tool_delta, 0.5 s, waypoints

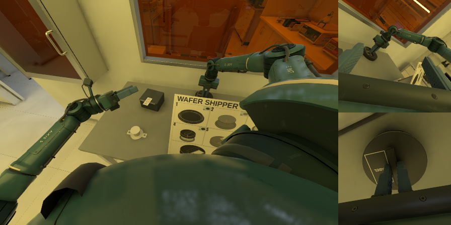R 237 517 584, -1 100 1, 94 1 -34, 11. L -151 304 377, 85 -9 53, 40 -54 -74, 110. Base. Head -34 51. Camera 1410, 0 77 64, 100 0 0

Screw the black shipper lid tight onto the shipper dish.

R500501504500500507489 L500500500500500500500 B500500500
